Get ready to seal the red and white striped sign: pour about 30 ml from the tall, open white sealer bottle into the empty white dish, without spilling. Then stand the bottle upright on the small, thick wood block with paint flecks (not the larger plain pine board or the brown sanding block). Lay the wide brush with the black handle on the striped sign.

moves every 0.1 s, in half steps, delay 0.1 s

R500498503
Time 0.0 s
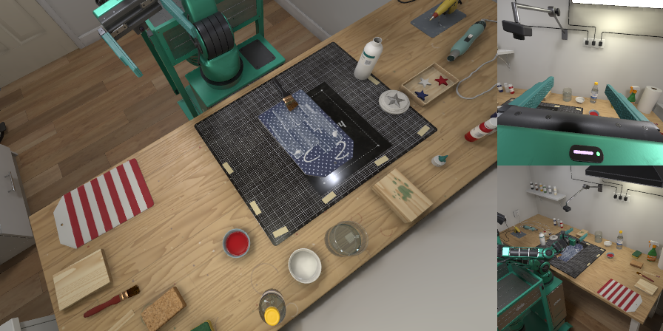C567 R451587349562508422422506438128e407568504

hold
R503500500500500503500
R510500500501498504500
R519502496500498507500
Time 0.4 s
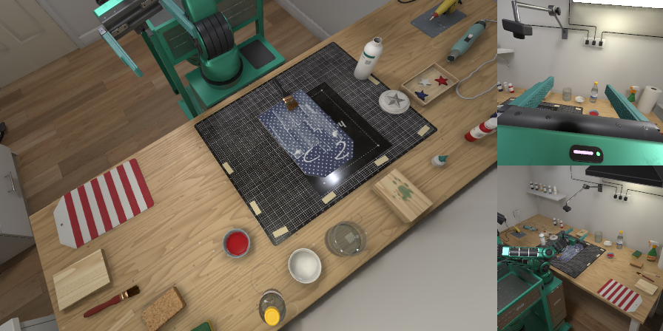C567 R451587349562509422422505438128e407568504

R527504493500498510500
R536508491501496514500
R543512491502496516500e531452448
R551516488503494518500e539446445
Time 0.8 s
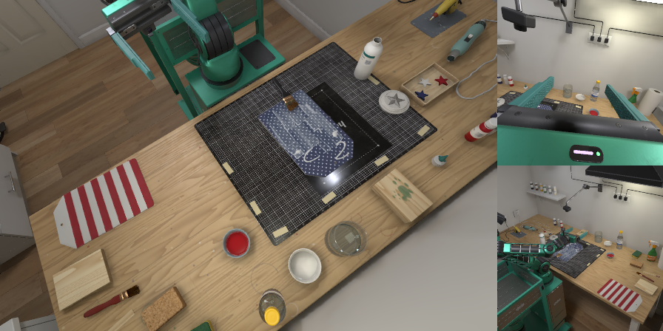C567 R458589347563515424423499436128e410565502

R562522487502492520500e543444437
R568528485502492523500e545444433
R573536484503490525500e550442426
R580544484504488526500e554442418
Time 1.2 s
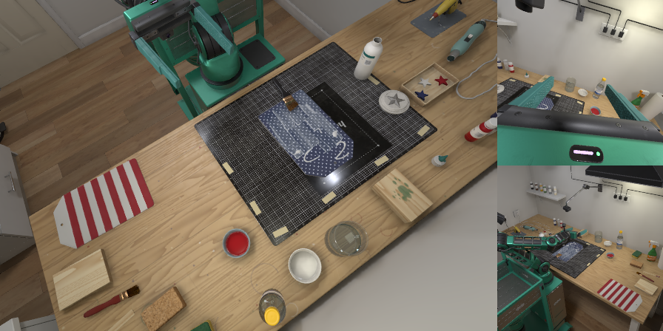C567 R472594343564527428428488432128e418557496

R583550484506486528500e558442413
R589562487506484528500e562444405
R589568490506482528500e564448401
R592578495508480529500e567450395
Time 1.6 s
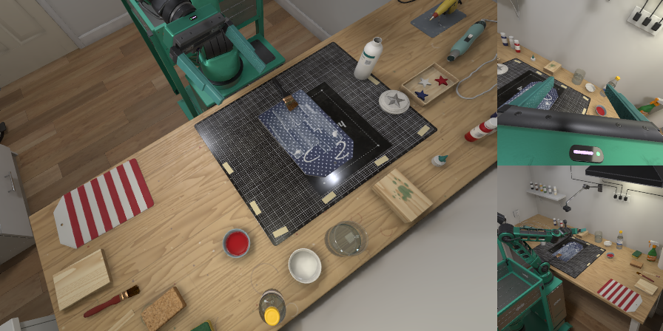C567 R488604340564541435437478425128e429549484

R593586499508480529500e567454387
R595594505509478526500e567460382
R592596515509476523500e563466380
R594604521512474523500e562472371
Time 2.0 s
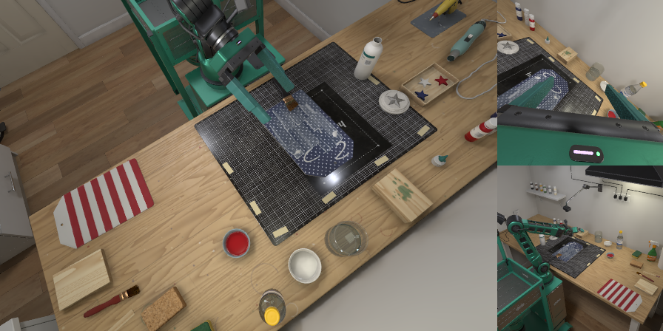C567 R510626340563559449457472414128e440541469

R590602531512472521500e558480369
R588602540513470518500e554486367
R584598548513470515500e548494366
R583596556514470512500
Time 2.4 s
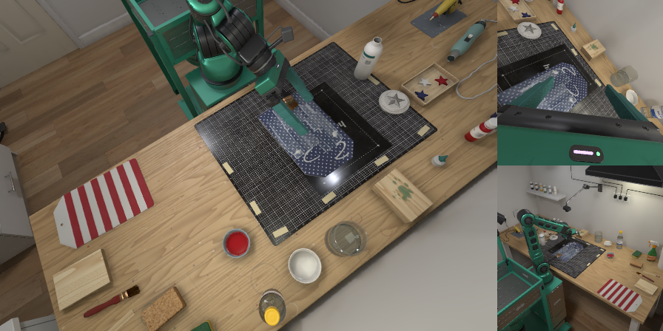C567 R530648346561572468480475405128e451537449

R581588567514470509500
R577580575514470505500e535514368
R572568579514470502500e528520368
R568560584514470499500e521526366
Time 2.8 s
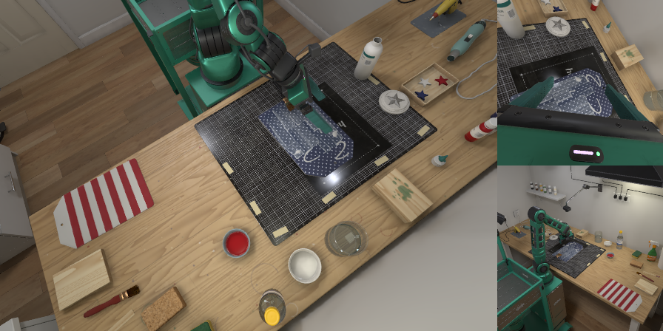C567 R547667360561578489502484401128e458538429

R566546588515472497500e516530372
R561534591515472494500e511534376
R556522588514474492500e507538381
R554510584512476489500e505540388
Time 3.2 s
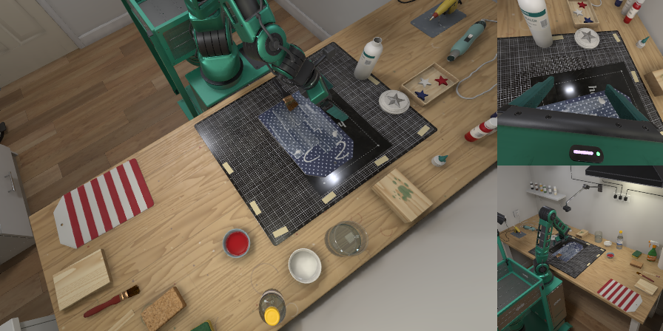C567 R561677379563577510523494403128e461542410

R549498581512478489500e500542394
R542490575511480487500e496544399
R536484570509482489500e495544405
R534480564508482487500e497546411
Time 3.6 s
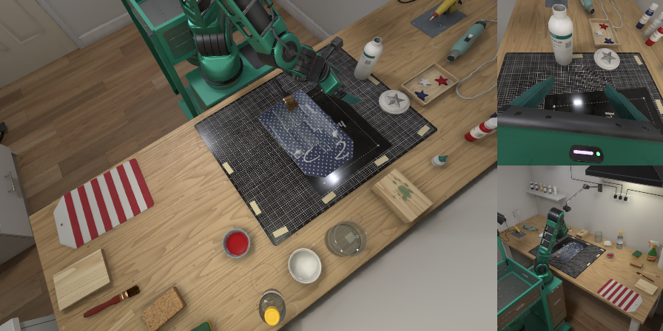C567 R571677395566570526537499407128e460547395

R528474556508486487500e497544418
R525472548508488487500e495542425
R520472545506490488500e497542431
R517474537505490489500e497540438
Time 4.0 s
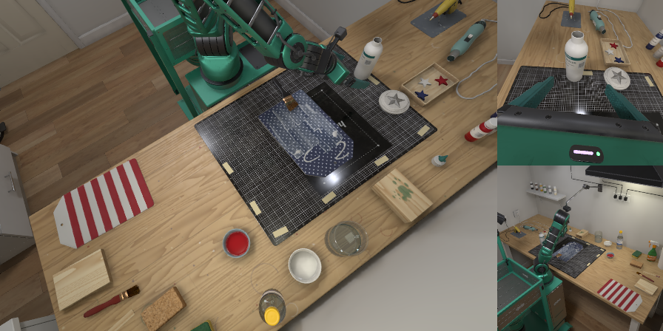C567 R577673406569563536546500411128e458552384

R512476531504492492500e499536444
R509478523503494493500e501532450
R506484515502496496500e501530457
R501490509502498496500e505526462
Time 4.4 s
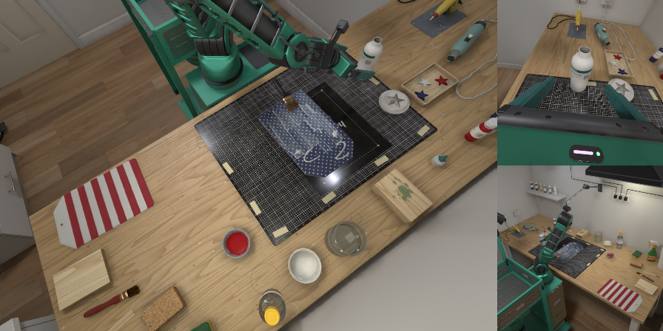C567 R580668412570558541551500414128e456555379

R500494503e506522468
Re509520471
hold
hold
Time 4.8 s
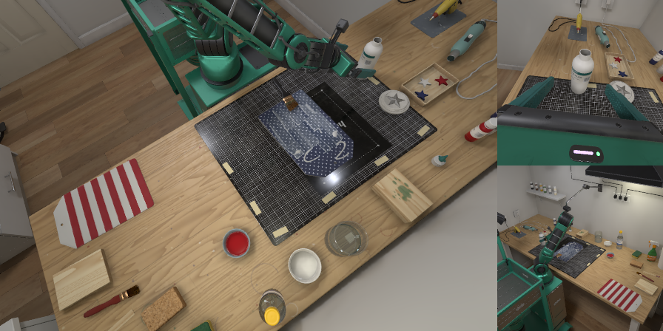C567 R580668412570557542551500414128e456556377

hold
hold
R498494504
hold
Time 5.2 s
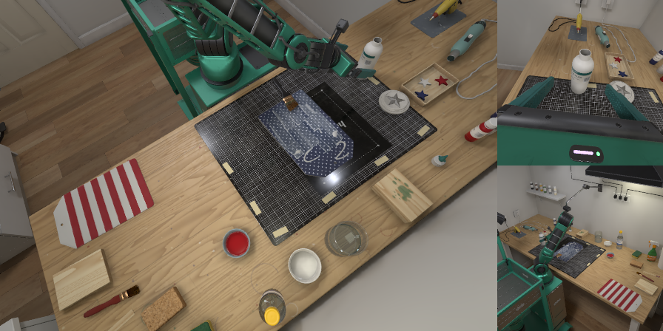C567 R581668412570557542551500414128e456556377

hold
hold
Re500526463
Re488540442
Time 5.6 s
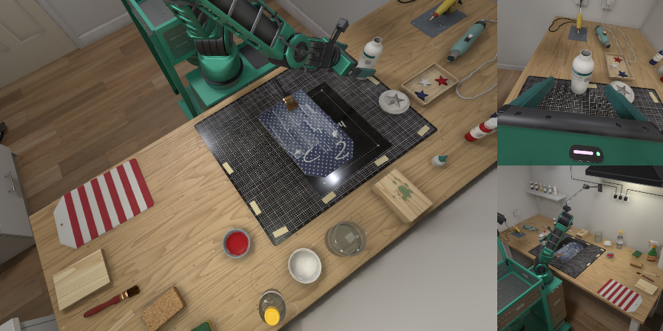C567 R580668413570557542551500414128e456556378

Re480554428
Re476560423
Re479564424
Re482568424
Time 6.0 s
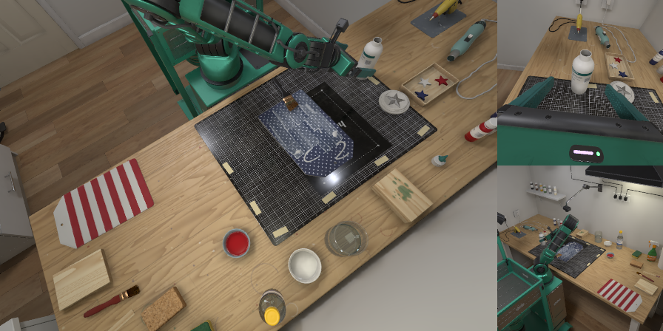C567 R580668413570557542551500414128e451562369

Re484572427
Re488574429
Re491578430
Re493580433
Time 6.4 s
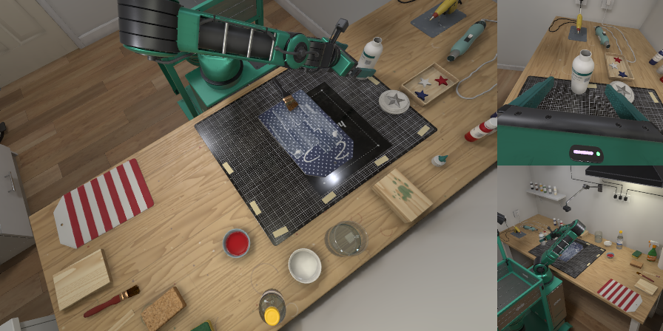C567 R580667413570557542551500414128e445573358

Re499576441
Re502554459
hold
hold
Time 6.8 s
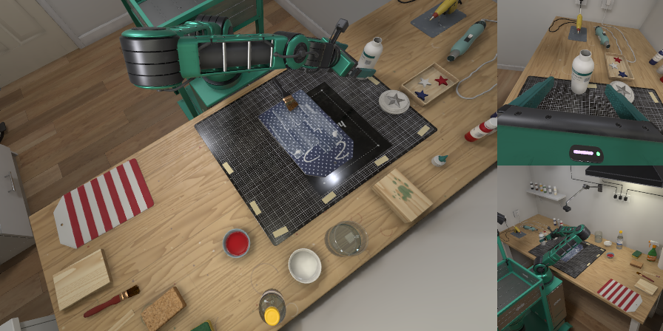C567 R580668413570557542551500414128e443585348

R498496501
hold
R500498503500500500497
R506502505500500497500
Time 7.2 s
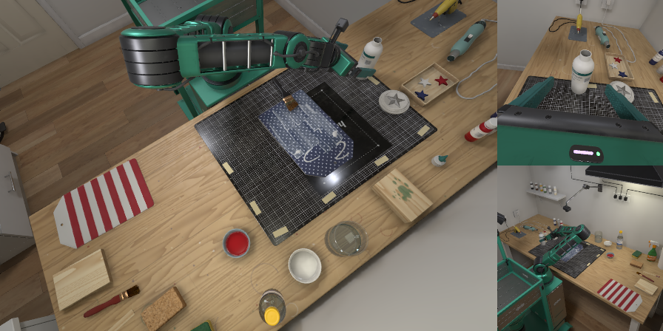C567 R580667413570557542551500414128e443584349

R515506511504500492495
R530512520509500486500
R543520528513500481500e551612431
R549522534510500480495e562614435
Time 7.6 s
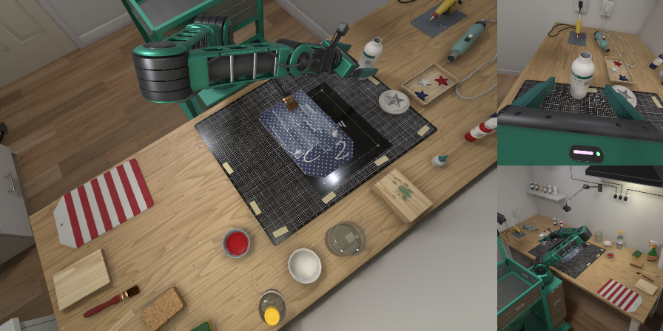C567 R585670415574550545552500414123e446590344

R548522532507502485500e565598453
R544520530504500492495e564572469
R538518525502500496500
R527512517502500499495
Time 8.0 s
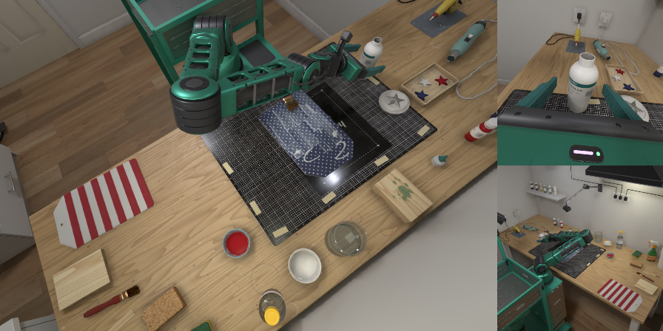C567 R595675421578541547552500414113e459607336

R517506513
R507500507500502500495
hold
R498498501500500500495
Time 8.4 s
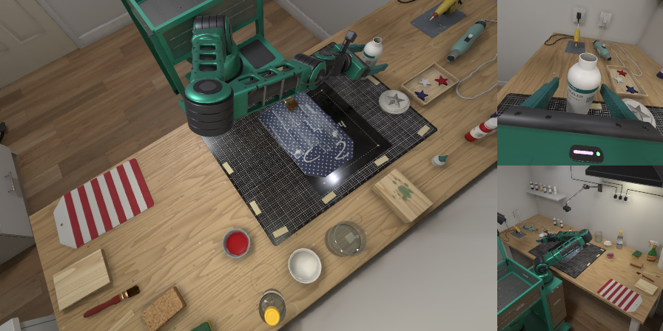C567 R598677424578541547551500414103e466609335

hold
R498498501500500500495
hold
R500498503500500500495
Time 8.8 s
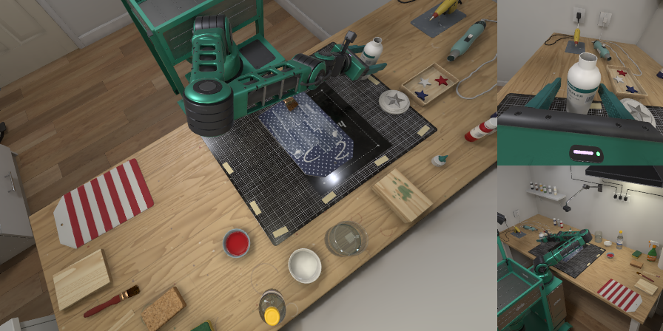C567 R598677423578541547551500414093e465609335

hold
R498498501499500498495
hold
R498498501500500500495
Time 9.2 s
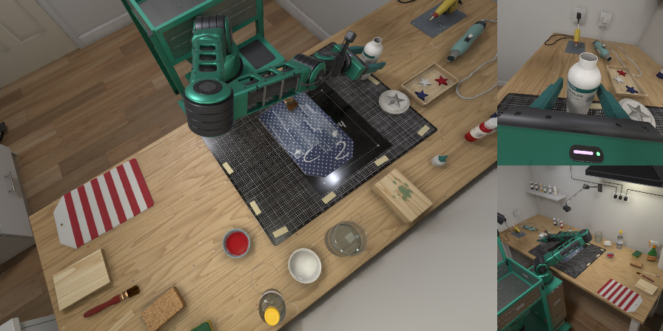C567 R598677423579540547551500414083e465610335

hold
R500496503500500500495
hold
R500498503500500500495
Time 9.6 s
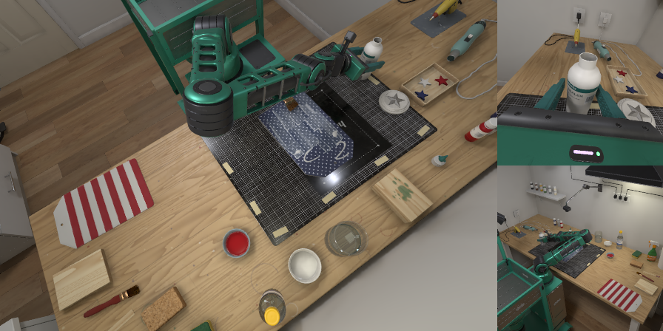C567 R598677423578540547551500414073e465610335

hold
R498498501500500500495
hold
R500498503500500500495
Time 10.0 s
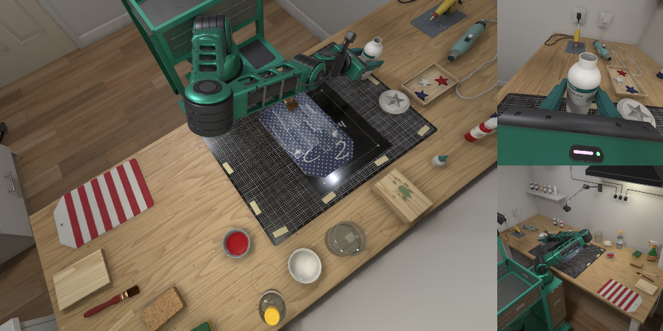C567 R598677423578540547551500414063e465610335

R500498503
R500498503500500500495
hold
R498496501500500500495
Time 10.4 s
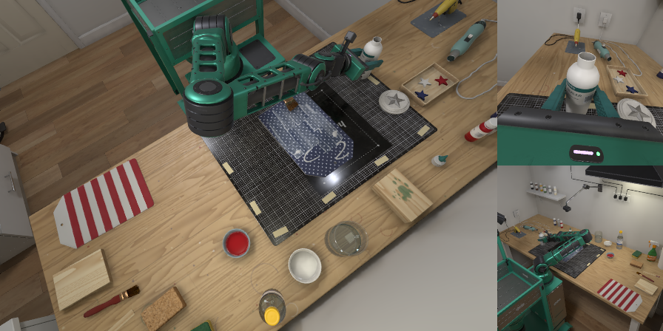C567 R598677423578540547551500414057e465610335

hold
hold
hold
R500486503
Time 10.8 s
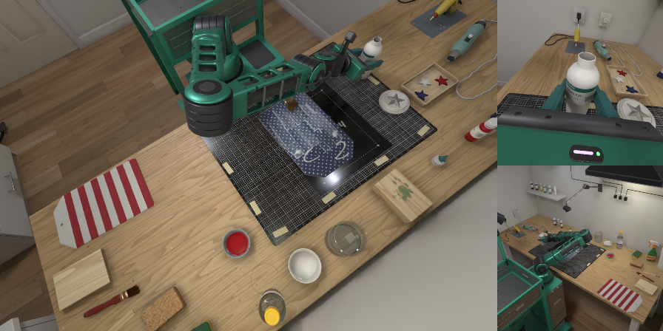C567 R598677423578540547551500414057e465610335

R498472501
R496450495498502501500
R493432483499506498500e466462515
R479432451499516498500e436464514
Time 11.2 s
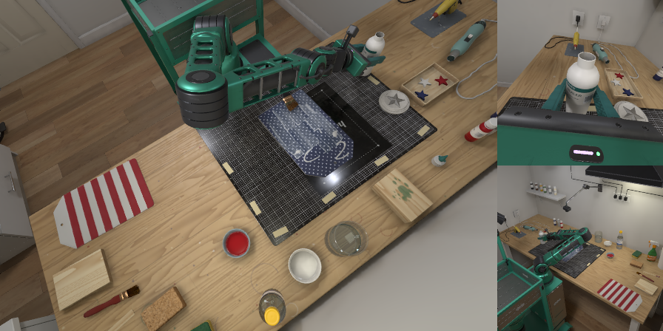C567 R598670422579541546551500414057e463604337

R466448416500526500500e412472512
R455468394500534500500
R451486385500536500500
R448490377499538498500
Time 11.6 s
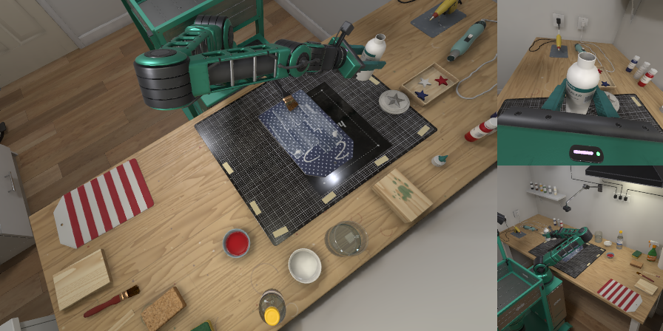C567 R591661404586541530533500405057e446593342

R448492377500538500500e418504513
R447492380500538500500e426506514
R445492380500538500500
R442492379499536498500
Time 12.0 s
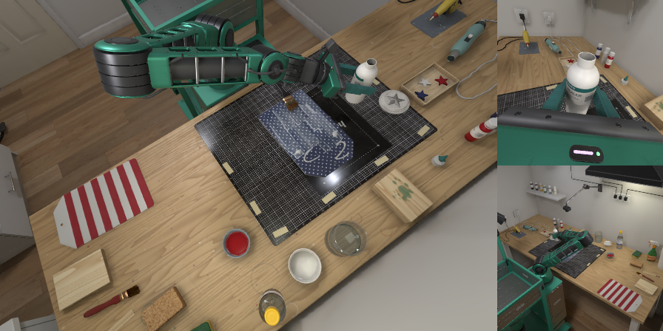C567 R580660378591541506506500400057e426589348

R440494380500534500500
R441494385500532500500e451510514
R438492387500532500500e454514511
R432494386500530500500
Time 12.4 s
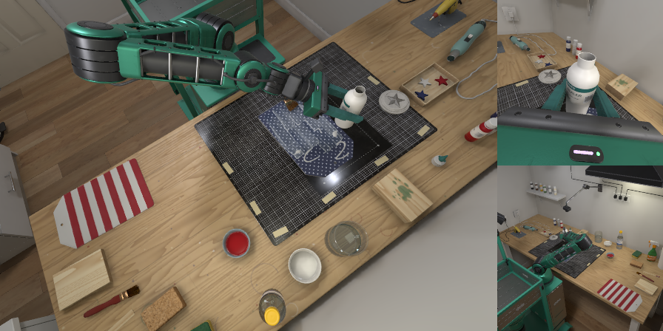C567 R568659353590541484482500402057e411586356

R430494387499528498500
R431496392499524498500
R430496393500524500500e465524503
R425496394500522500500e465526503
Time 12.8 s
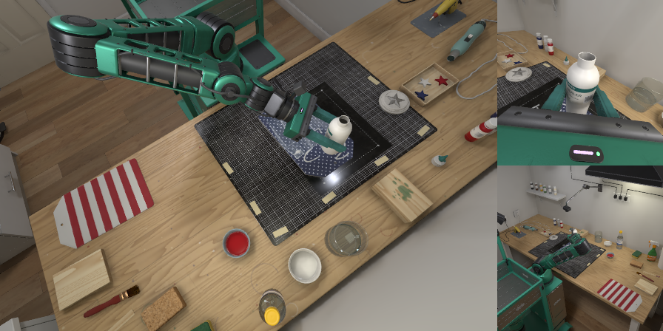C567 R555659332586540469466500406057e400587363

R423496398500520500500e468530501
R419496396500520500500e469532498
R419498398500518500500
R420498400498516501500
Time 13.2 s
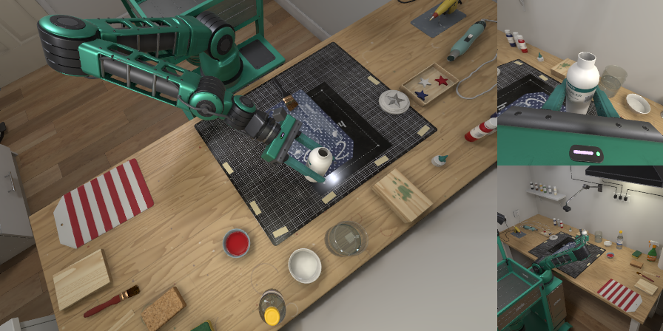C567 R537659306580541455451501413057e389590368

R418498401497516500500
R417498400499516498500e483538487
R418498401500516500500e487538482
R419498403500516500500
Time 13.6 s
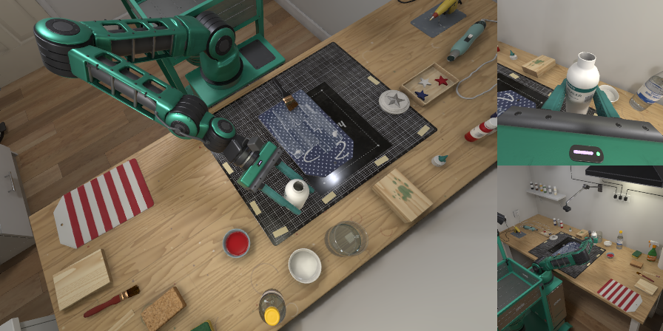C567 R520659285574540447441501419057e382594371

R418498401500518500500
R418498401500516500500
R422500403500516503500e512526469
R444508422503514518500e542496462
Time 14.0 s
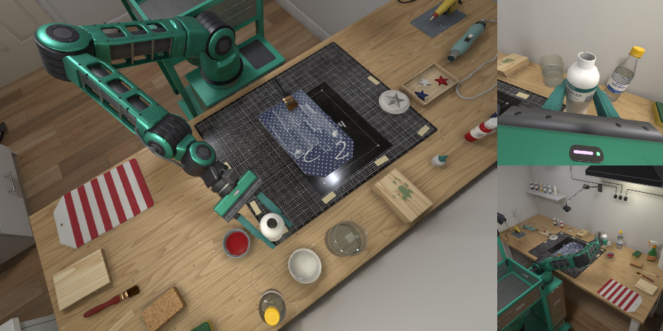C567 R504660263568541439433501426057e379598372

R469514444508510531500e577460456
R496514471511504539500
R508516487513502542500
R515516497513502542500
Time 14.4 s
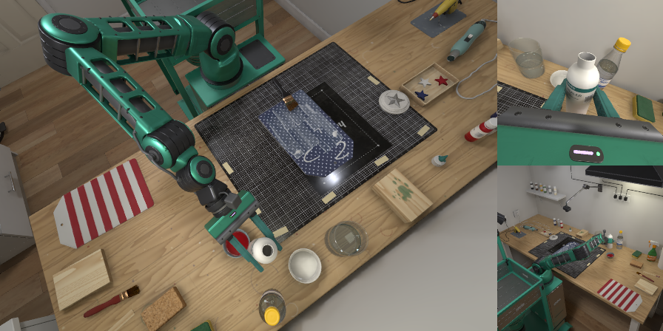C567 R499664252554558439430490429057e389590368

R514516499515502544500
R512516499513502542500
R513516501513500542500
R510518500512500541500
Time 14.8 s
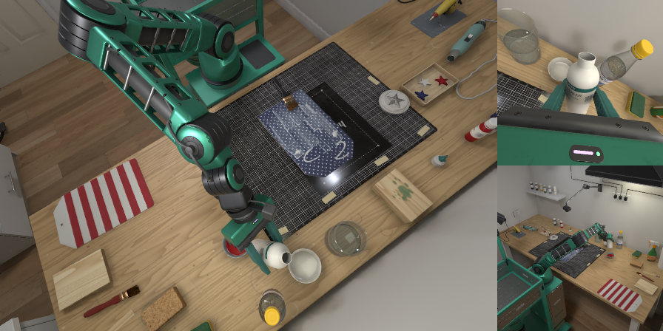C567 R501668251532577445435476428057e412578363

R508516501512500541500
R504516502511500539500
R504516502513500538500
R501516502510500535500
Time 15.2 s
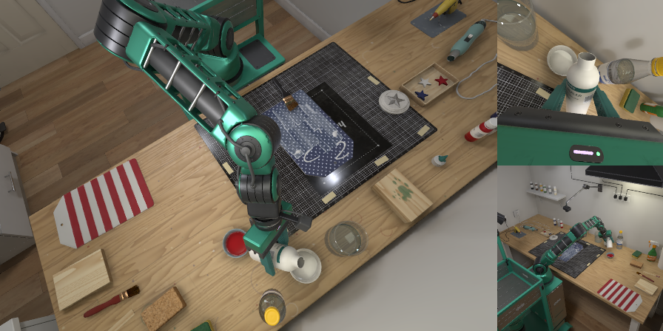C567 R503673251508588452444465425057e435574358

R502514503510500530500
R498510504506502523500
R500506503503500515500
R498502504501500509500
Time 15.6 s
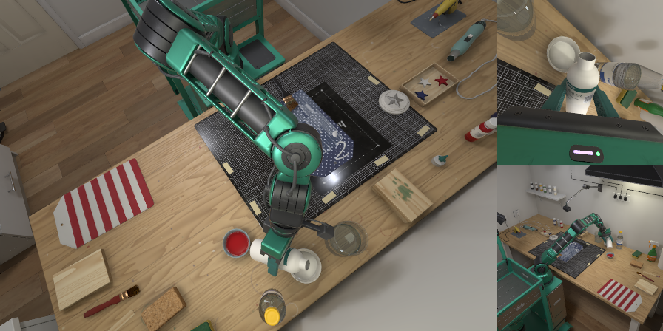C567 R503675251491590458451459423057e453577354

hold
hold
hold
hold
